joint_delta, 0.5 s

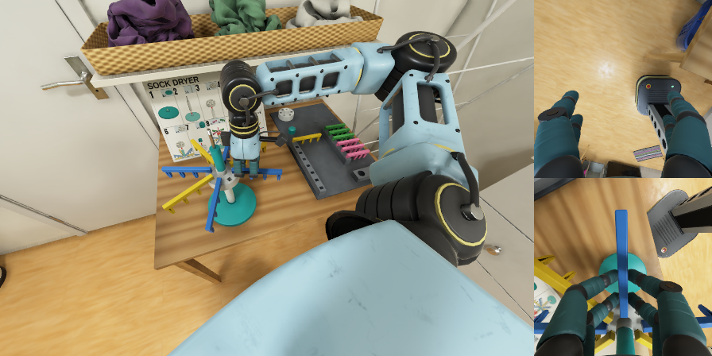R joints 113 60 -105 127 -77 86 106, 374 -190 196, -1 2 -100, -75 66 2, 6, tips 18 -11 130, 19 11 130, -19 11 131, -19 -10 131. L joints 22 102 -11 123 -74 94 -60, 353 378 237, 0 0 -100, 0 -100 0, 112, tips 19 66 131, 19 -66 131, -19 -66 131, -19 66 131. Torso joints 633. Base. Head -38 54. Camera 110 -44 573, 46 -36 -81, -62 -79 0

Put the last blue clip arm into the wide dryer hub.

R501500501501501501501509t500495500i500505500m500505500r500495500 L499500501500500500500500 B500500500
